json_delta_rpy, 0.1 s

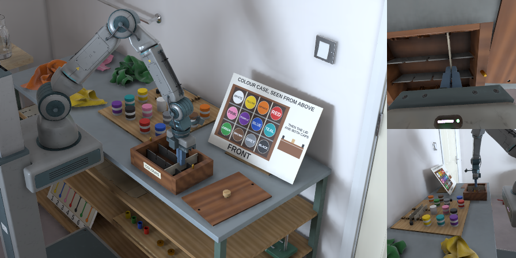R 370 -338 849, 0 1 -100, 3 -100 -1, 2. Base. Camera -776 -1735 2108, 56 64 -53, 76 -65 0

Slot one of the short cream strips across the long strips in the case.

{"arm": {"position": {"x": -1.0, "y": -0.1, "z": -3.3}, "grip": 0.00}}
